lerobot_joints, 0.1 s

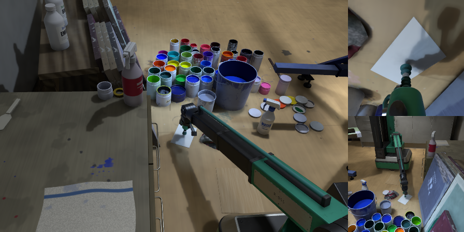R joints 71 71 203 207 0 -66 -13, 332 -809 25, 3 -8 -100, 85 53 -2, 40. Torso joints 10. Camera 547 242 1186, -10 -71 -69, -99 9 5
{"j1.pos": 70.8, "j2.pos": 70.9, "j3.pos": 203.2, "j4.pos": 207.3, "j5.pos": 0.0, "j6.pos": -66.3, "j7.pos": -13.1, "grip.pos": 100, "t1.pos": 9.7}

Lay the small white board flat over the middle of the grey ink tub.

{"j1.pos": 70.9, "j2.pos": 70.4, "j3.pos": 213.3, "j4.pos": 217.4, "j5.pos": 0.0, "j6.pos": -69.6, "j7.pos": -10.2, "grip.pos": 0, "t1.pos": 9.6}
